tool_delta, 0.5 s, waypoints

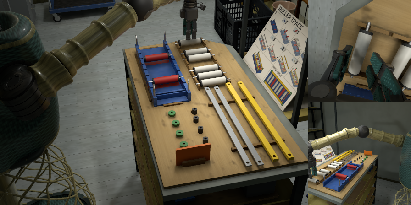R 133 910 1791, -1 100 0, 20 0 -98, 42. Base. Camera 989, -3 60 80, 100 5 0

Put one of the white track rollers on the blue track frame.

R503498541500501500500 B500500500
